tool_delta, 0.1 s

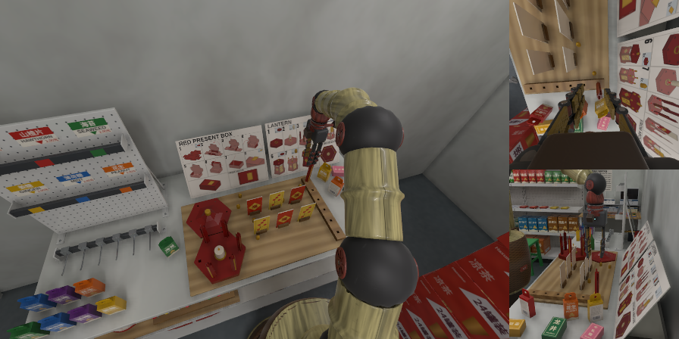R 248 708 700, 0 100 -1, -27 0 96, 42. Camera 945, 0 75 66, 100 0 0

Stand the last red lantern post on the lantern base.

R468513539499500497500
